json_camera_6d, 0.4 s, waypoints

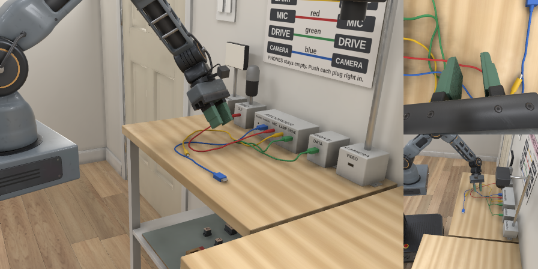R 50 -37 1065, 43 90 -12, -70 25 -67, 29. Base. Camera 1207, 3 -94 -33
{"arm": {"position": [0.050, -0.037, 1.065], "rotation": [0.568, -0.369, -0.736, -0.703, 0.249, -0.667], "gripper": 0.029}, "base": [0.000, 0.000, 0.000]}

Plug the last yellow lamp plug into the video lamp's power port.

{"arm": {"position": [-0.023, -0.045, 1.091], "rotation": [0.263, -0.466, -0.845, -0.928, 0.117, -0.354], "gripper": 0.029}, "base": [0.000, 0.000, 0.000]}
